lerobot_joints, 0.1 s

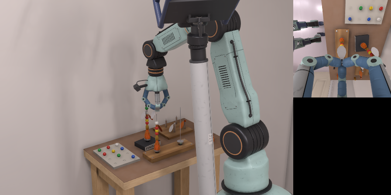R joints -5 6 107 -1 59 36, 418 32 210, 0 -1 -100, 86 -51 1, 4, tips 0 -10 132, 9 5 132, -9 5 132. Torso joints 283. Base. Camera -991 1041 937, 77 -53 -36, -57 -82 -2
{"j1.pos": -4.7, "j2.pos": 6.3, "j3.pos": 106.8, "j4.pos": -1.2, "j5.pos": 59.5, "j6.pos": 35.7, "grip.pos": 3, "thumb_x.pos": 0.0, "thumb_y.pos": -10.4, "thumb_z.pos": 132.3, "index_x.pos": 8.6, "index_y.pos": 4.6, "index_z.pos": 131.8, "middle_x.pos": -8.8, "middle_y.pos": 5.1, "middle_z.pos": 131.6, "t1.pos": 282.5, "forward.pos": 0.0, "left.pos": 0.0, "turn_left.pos": 0.0}

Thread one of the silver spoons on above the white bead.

{"j1.pos": -4.8, "j2.pos": 6.5, "j3.pos": 107.4, "j4.pos": -0.9, "j5.pos": 58.7, "j6.pos": 35.7, "grip.pos": 0, "thumb_x.pos": 0.0, "thumb_y.pos": -8.5, "thumb_z.pos": 131.0, "index_x.pos": 5.8, "index_y.pos": 2.2, "index_z.pos": 129.6, "middle_x.pos": -6.3, "middle_y.pos": 3.6, "middle_z.pos": 130.1, "t1.pos": 282.6, "forward.pos": 0.0, "left.pos": 0.0, "turn_left.pos": 0.0}
